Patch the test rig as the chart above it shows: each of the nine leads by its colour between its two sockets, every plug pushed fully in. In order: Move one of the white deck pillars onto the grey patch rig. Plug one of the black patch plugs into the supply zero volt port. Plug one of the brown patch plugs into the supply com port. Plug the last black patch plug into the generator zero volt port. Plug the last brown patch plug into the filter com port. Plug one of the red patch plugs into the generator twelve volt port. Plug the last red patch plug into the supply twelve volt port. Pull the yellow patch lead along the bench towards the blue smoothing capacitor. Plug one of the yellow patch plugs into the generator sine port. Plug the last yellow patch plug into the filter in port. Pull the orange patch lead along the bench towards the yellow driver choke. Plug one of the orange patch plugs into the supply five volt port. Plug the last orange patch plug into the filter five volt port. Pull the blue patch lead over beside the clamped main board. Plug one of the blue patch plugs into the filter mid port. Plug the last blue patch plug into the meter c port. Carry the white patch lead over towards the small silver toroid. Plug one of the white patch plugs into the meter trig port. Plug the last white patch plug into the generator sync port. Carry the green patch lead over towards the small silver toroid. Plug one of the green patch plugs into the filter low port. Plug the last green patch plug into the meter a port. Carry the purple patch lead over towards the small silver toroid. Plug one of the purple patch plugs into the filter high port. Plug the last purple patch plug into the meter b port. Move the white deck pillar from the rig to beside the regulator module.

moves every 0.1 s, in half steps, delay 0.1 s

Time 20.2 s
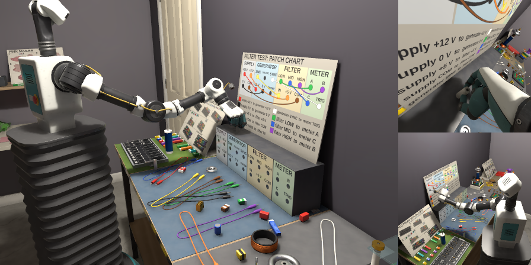C517 R541608591513598512569500427004t517531607i518556609m507545563r490543556l478542551e444579574

R497496500
hold
hold
hold
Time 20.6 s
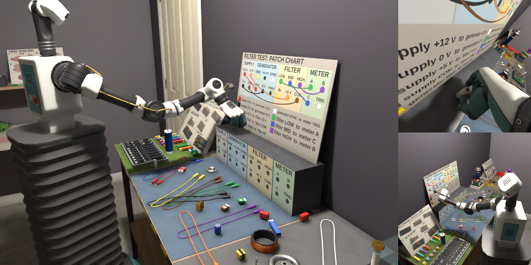C517 R541608591512598512569500427004t517531607i518556609m507545563r490543556l478542551e444579574

hold
hold
R496498501
R496500501
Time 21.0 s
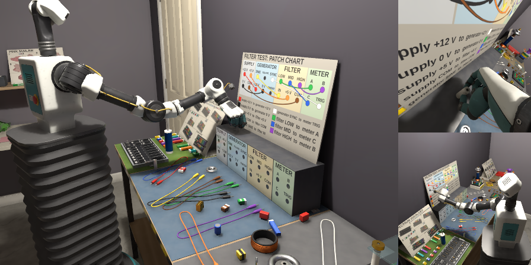C517 R541608591512598512569500427004t517531607i518556609m507545563r490543556l478542551e444579574

R496502501
hold
hold
R496500501t499502499i501493496
R496496501t500500501i500499500
